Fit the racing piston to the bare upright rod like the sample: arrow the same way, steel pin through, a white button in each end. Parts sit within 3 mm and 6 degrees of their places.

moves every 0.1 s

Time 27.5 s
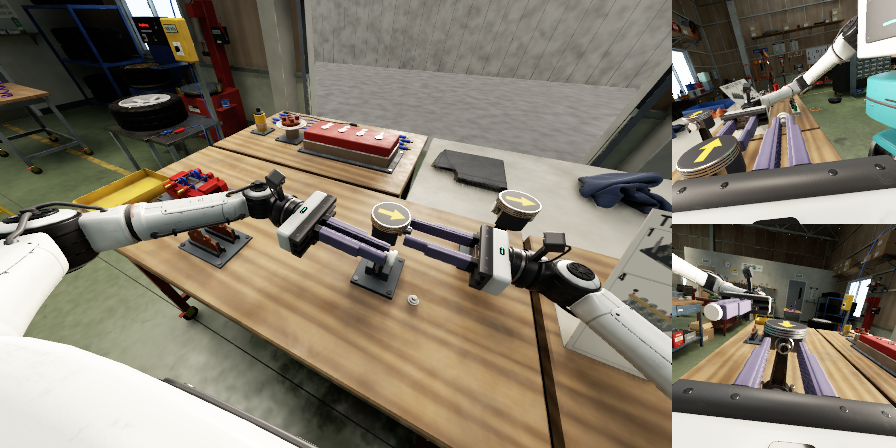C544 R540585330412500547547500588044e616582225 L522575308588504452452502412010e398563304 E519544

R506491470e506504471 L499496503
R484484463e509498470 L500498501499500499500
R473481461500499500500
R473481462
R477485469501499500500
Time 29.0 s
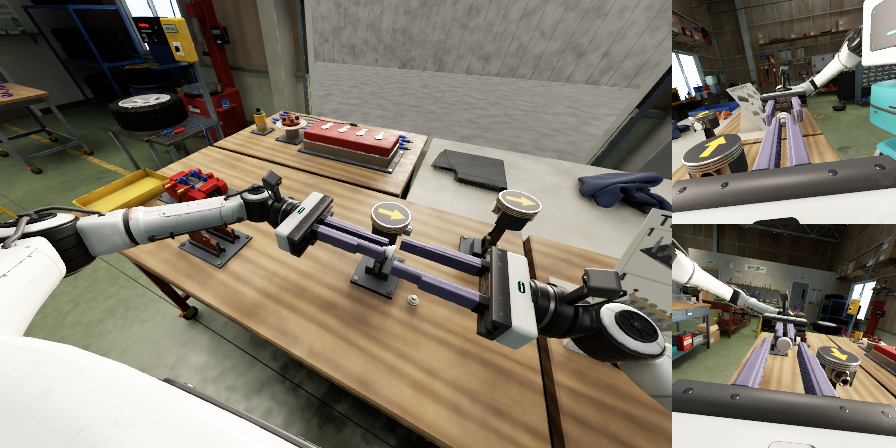C544 R525574307411500546546500589044e622579210 L522574309589501454454500411010e397564303 E519544

R495500503
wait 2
R500500500500500500460
R500500500500500500460
R500500500500500500460
hold
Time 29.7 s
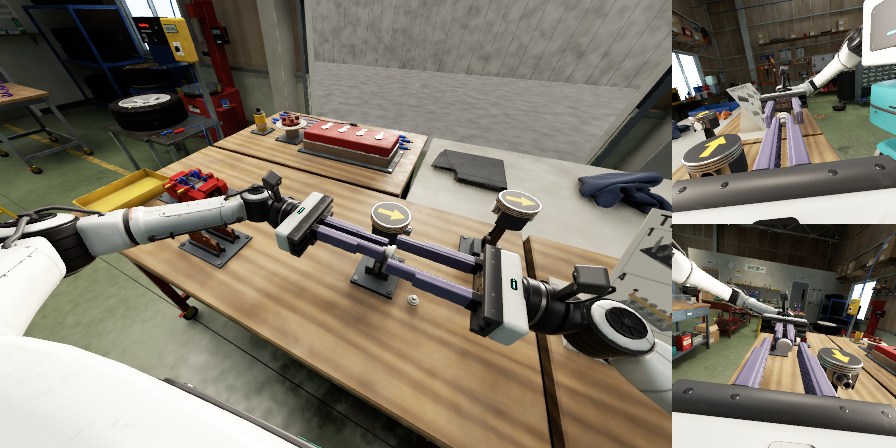C544 R524574308411500546546500589043e621580212 L522574309589501454454500411010e397564303 E519544

R500500500500500500460
R500500500500500500475
hold
hold
hold
hold
L500500500500500500535
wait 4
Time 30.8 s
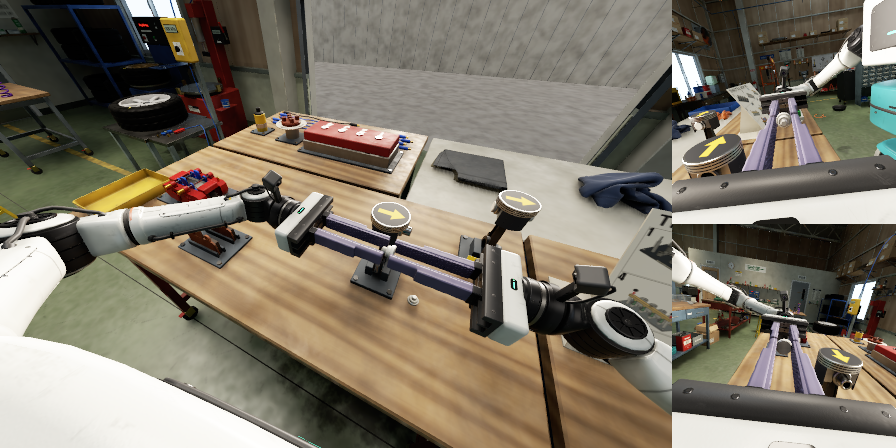C544 R524574307411500546546500589024e621580212 L522574309589501454454500411037e397564303 E519544

hold
hold
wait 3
R511500495
R523501491
R532506499
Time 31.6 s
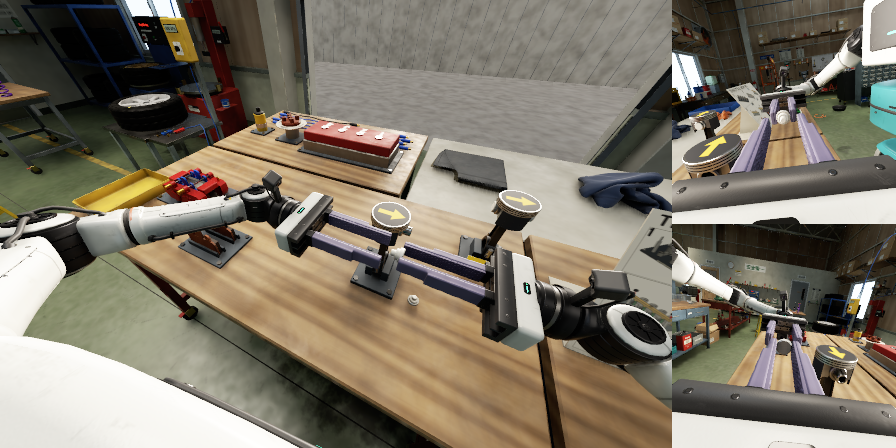C544 R529574305411500546546500589024e622578207 L522574309589500454454500411045e397564303 E519544

R535511511
R532514522e492512507
R527515529
R519516534
R511514536
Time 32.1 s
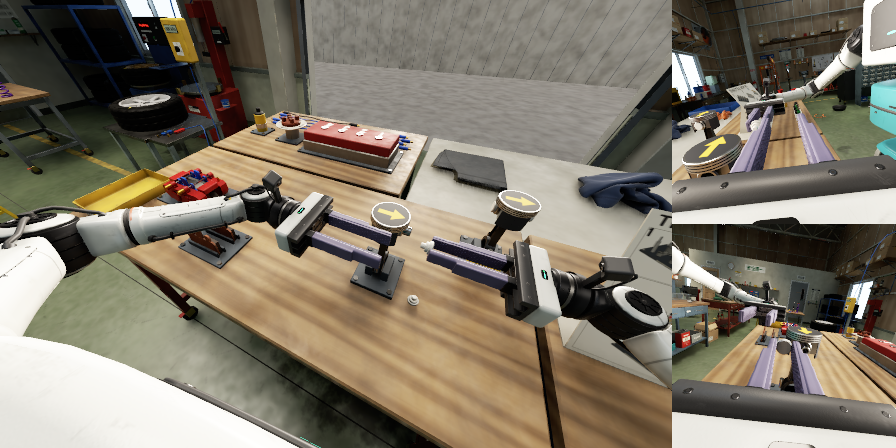C544 R545582318411499545545500589024e618584213 L522574309589501454454500411045e397564303 E519544

R506511530
R503508521
R501505511
hold
hold
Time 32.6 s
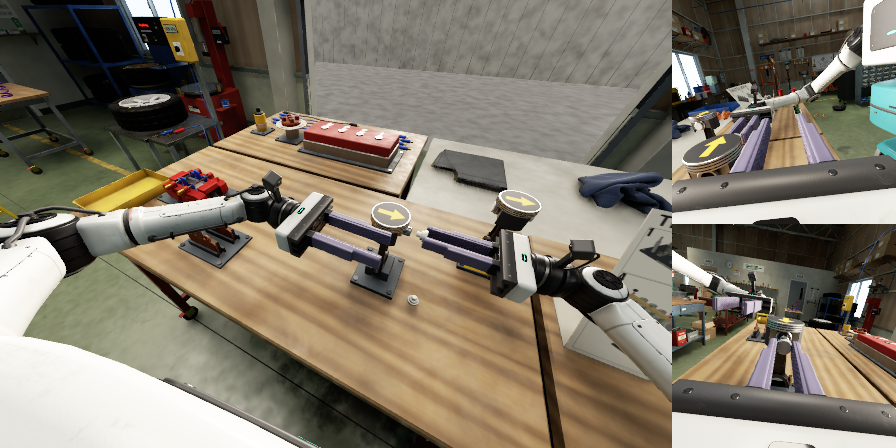C544 R547585327411500546546500589024e615586222 L522574309589501454454500411045e397564303 E519544

hold
R495500502
R489500505500499499500
R489499505
R492500504
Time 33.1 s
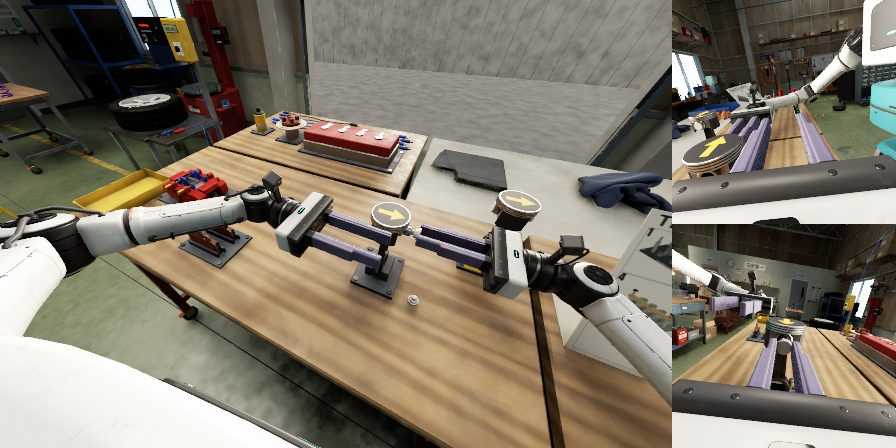C544 R543585329411500545545499589024e614586224 L522574309589500454454500411045e397564303 E519544

R493500503
R493500503
R493499503
R493499504
R492500504
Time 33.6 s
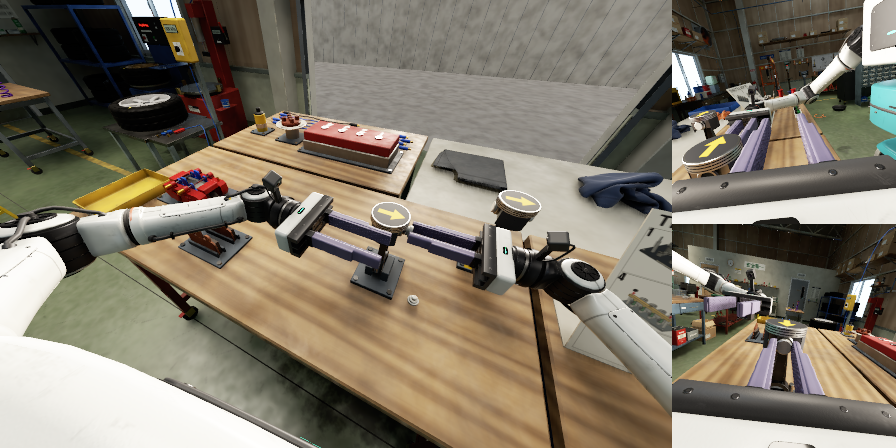C544 R539585331411500545545499589024e612587226 L522574309589501454454500411045e397564303 E519544

R492500504
R495500503
hold
hold
R500500500500500500520
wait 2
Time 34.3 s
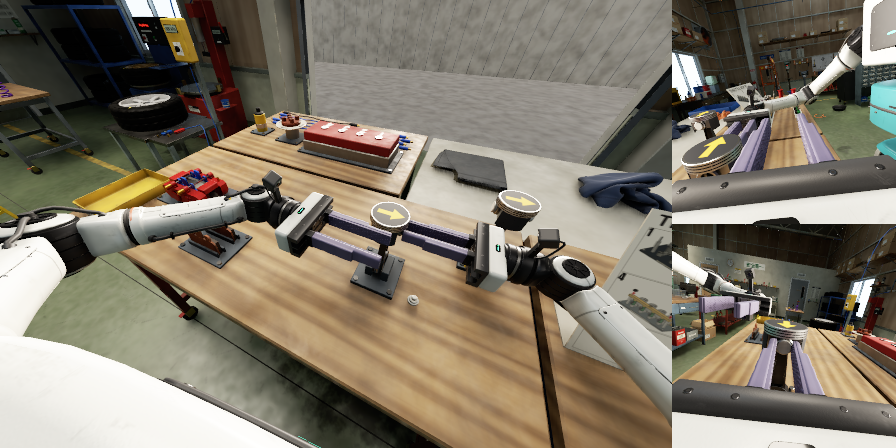C544 R537585332411501545545499589024e611587228 L522574309589501454454500411045e397564303 E519544

hold
hold
hold
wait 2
R514500492 L494500502
R526501484501498498500 L489500505
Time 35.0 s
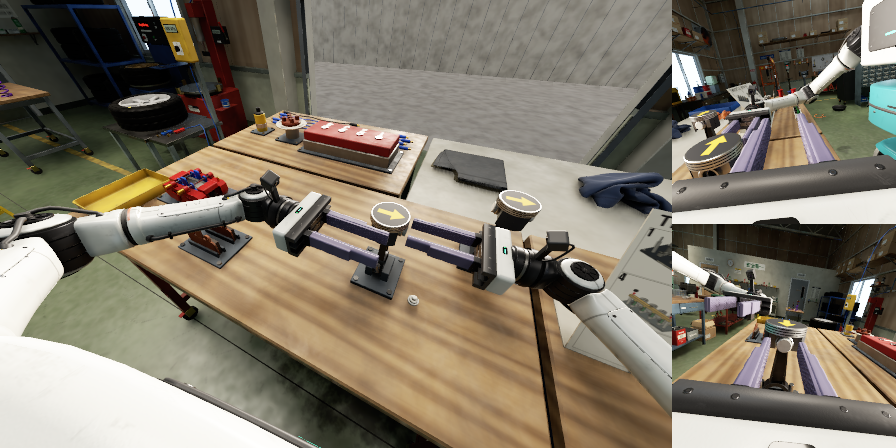C544 R541585329411501545545499589044e612587226 L520574309589501454454500411045e397563303 E519544

R519503483504494493500 L489500505
R504504487506490489500 L491500505
R497506489506488487500
R496506489506488487500 L498500501500499499500
R496506489506488487500
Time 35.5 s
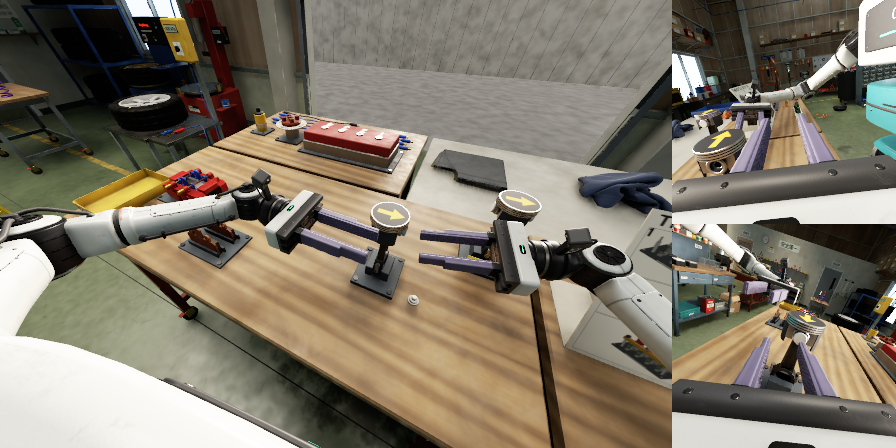C544 R543588322405517528524481595044e615581228 L517574311589500455455500411045e394563301 E519544

R496506489507488487500
R497506489507488487500
R497506489507488487500e503485513
R497506490506488487500
R498506490506489486500
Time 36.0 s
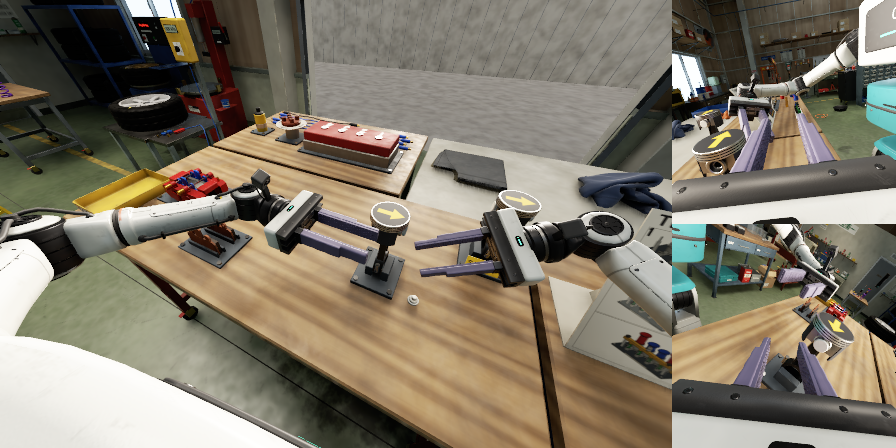C544 R541591316408538509496467594044e616574236 L517574311589500455455500411045e394563301 E519544

R498506490507489486500
R498506489507488487500
R498506489506488487500
R499506490506488487500
R499506491507488487500
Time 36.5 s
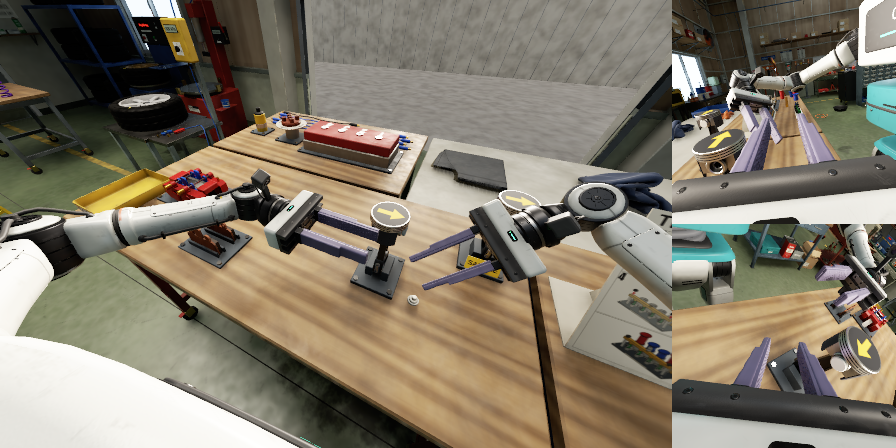C544 R541595311420560496466460585044e616568242 L517574311589500455455500411045e394563301 E519544

R499506491507488487500
R500506490506488487500
R500505491506489487500
R500506493507489487500
R501507494507488487500
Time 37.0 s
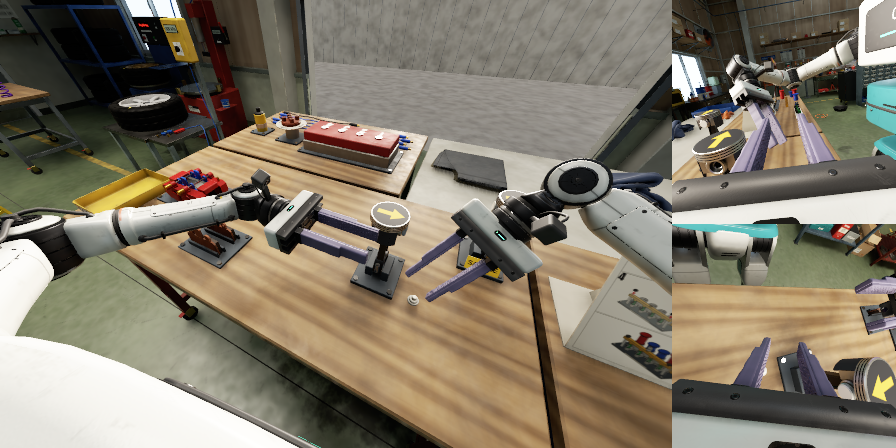C544 R540598306440579489438462569044e615563248 L517574311589500455455501411045e394563301 E519544

R501508495506488487500
R501508497506488487500
R503510499506488487500
R504511501507489487500
R505512504507489487500
